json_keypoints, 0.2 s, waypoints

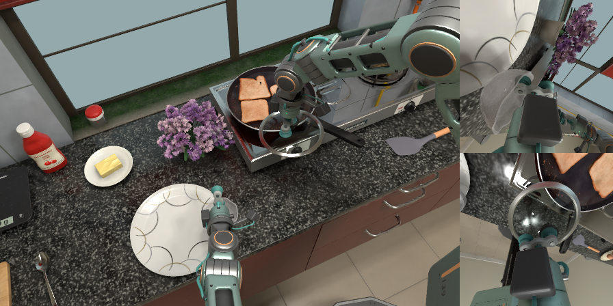R 518 -367 230, 0 -4 -100, -1 -100 4, 0. L 650 -169 94, 44 -81 -38, 19 -33 92, 0. Camera 399 224 958, 26 -51 -82, -93 -37 -6
{"right": {"points": [518.4, -362.4, 349.5, 518.3, -356.9, 229.3, 518.1, -376.9, 230.0]}, "left": {"points": [596.5, -71.4, 140.3, 651.6, -172.0, 103.7, 647.8, -165.4, 85.2]}}

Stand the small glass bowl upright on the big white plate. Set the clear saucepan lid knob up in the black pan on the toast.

{"right": {"points": [551.6, -404.6, 353.8, 552.6, -397.3, 233.6, 552.4, -417.3, 234.1]}, "left": {"points": [623.5, -59.1, 137.3, 680.8, -159.8, 104.4, 677.1, -153.7, 85.7]}}
